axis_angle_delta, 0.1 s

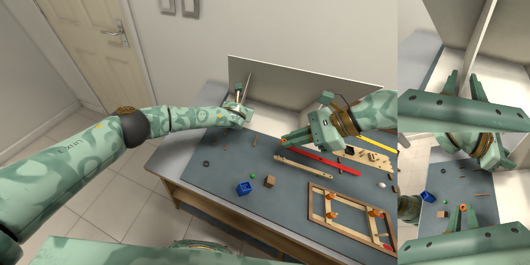R 431 -236 134, 12 61 -78, 98 -18 0, 14. L 641 -126 66, 79 -28 -55, -34 -94 0, 30. Base. Camera 144 6 511, 62 6 -78, 9 -100 0

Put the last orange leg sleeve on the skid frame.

right position: 0.0 0.0 0.0; gripper: 0.0
left position: -3.0 1.3 2.1; rotation: 0.03 0.06 1.00 0.5
base: 0.0 0.0 0.0
